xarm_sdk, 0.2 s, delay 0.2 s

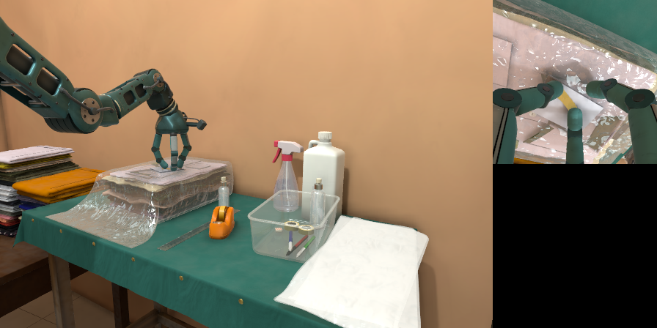R 666 110 133, 0 2 -100, -99 16 1, 30, tips 0 -24 153, 20 12 152, -20 12 152. Camera -76 -643 351, 81 54 -21, 55 -83 0
arm.set_servo_cartesian([666.2, 110.2, 132.9, 179.6, 1.0, -99.1])
arm.set_gripper_position(174)
arm.move_thumb(0.0, -23.8, 152.5)
arm.move_index(20.1, 11.6, 152.4)
arm.move_middle(-20.1, 11.6, 152.2)

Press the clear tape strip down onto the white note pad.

arm.set_servo_cartesian([663.9, 111.0, 127.7, 179.2, 0.6, -99.0])
arm.set_gripper_position(291)
arm.move_thumb(0.0, -33.4, 151.5)
arm.move_index(27.1, 15.6, 152.4)
arm.move_middle(-32.3, 18.7, 153.2)
